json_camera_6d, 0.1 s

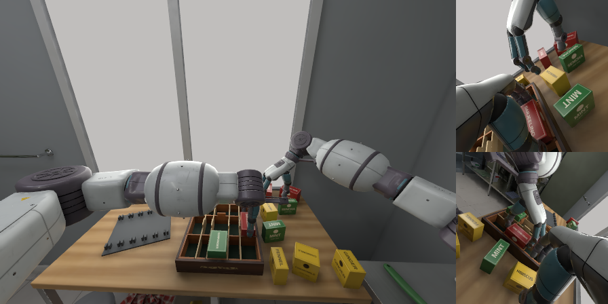R 199 187 660, 0 94 33, -99 5 -15, 74, tips 21 11 153, 30 105 155, 6 105 154. L 80 267 591, -1 94 34, -5 34 -94, 90, tips 22 -4 153, 30 -115 155, 6 -115 155. Base. Head 2 20. Camera 1443, 0 -94 -34
{"right": {"position": [0.199, 0.187, 0.660], "rotation": [0.157, 0.329, -0.931, -0.988, 0.054, -0.147], "gripper": 0.074, "thumb": [0.021, 0.011, 0.153], "index": [0.030, 0.105, 0.155], "middle": [0.006, 0.105, 0.154]}, "left": {"position": [0.080, 0.267, 0.591], "rotation": [0.999, 0.025, -0.040, -0.046, 0.342, -0.939], "gripper": 0.090, "thumb": [0.022, -0.004, 0.153], "index": [0.030, -0.115, 0.155], "middle": [0.006, -0.115, 0.155]}, "base": [0.000, 0.000, 0.000], "head": [0.038, 0.344]}

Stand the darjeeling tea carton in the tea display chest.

{"right": {"position": [0.187, 0.210, 0.668], "rotation": [0.156, 0.331, -0.931, -0.988, 0.053, -0.147], "gripper": 0.074, "thumb": [0.021, 0.011, 0.153], "index": [0.030, 0.105, 0.155], "middle": [0.006, 0.106, 0.155]}, "left": {"position": [0.080, 0.262, 0.589], "rotation": [0.999, 0.024, -0.040, -0.046, 0.342, -0.939], "gripper": 0.092, "thumb": [0.022, -0.003, 0.153], "index": [0.030, -0.116, 0.155], "middle": [0.006, -0.116, 0.155]}, "base": [0.000, 0.000, 0.000], "head": [0.038, 0.344]}
